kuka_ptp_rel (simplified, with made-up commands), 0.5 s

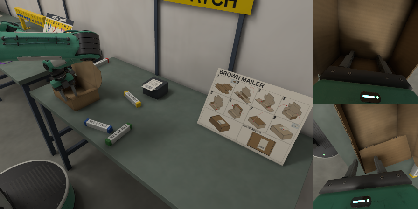R joints 82 27 -120 117 60 -72 17, 435 -112 76, 13 -12 -98, 98 -11 15, 51. L joints 63 26 -98 96 63 -73 -14, 502 65 15, 0 -1 -100, -100 0 0, 70. Torso joints 726. Base. Camera 33 -1159 758, 58 56 -59, 68 -73 -1

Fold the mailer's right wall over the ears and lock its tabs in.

R: PTP_REL {A1 -3.95, A2 -0.33, A3 3.43, A4 -15.51, A5 29.75, A6 -2.39, A7 -32.59}
R: GRIP(61.7)
L: PTP_REL {A1 0.01, A2 0.02, A3 -0.02, A4 0.12, A5 -0.07, A6 -0.03, A7 0.11}
